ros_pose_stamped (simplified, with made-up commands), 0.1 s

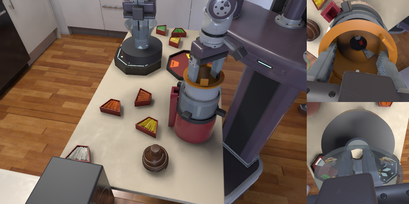R 359 -259 305, -1 0 -100, 76 -66 -1, 18. L 291 -27 255, 0 -1 -100, -99 16 0, 73. Base. Camera 709 297 678, -40 -56 -72, -81 58 0
right_pose: {position: {x: 0.3594, y: -0.2591, z: 0.3049}, orientation: {x: -0.910, y: -0.415, z: 0.004, w: 0.003}}
right_gripper: {position: 0.0181}
left_pose: {position: {x: 0.2909, y: -0.0274, z: 0.2547}, orientation: {x: 0.649, y: -0.761, z: 0.005, w: 0.002}}
left_gripper: {position: 0.0733}
base: {forward: 0.0000, left: 0.0000, turn_left: 0.000}

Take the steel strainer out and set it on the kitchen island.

right_pose: {position: {x: 0.3596, y: -0.2591, z: 0.3051}, orientation: {x: -0.910, y: -0.415, z: 0.004, w: 0.002}}
right_gripper: {position: 0.0220}
left_pose: {position: {x: 0.2984, y: -0.0194, z: 0.2897}, orientation: {x: 0.649, y: -0.761, z: 0.003, w: 0.002}}
left_gripper: {position: 0.0771}
base: {forward: 0.0000, left: 0.0001, turn_left: 0.000}
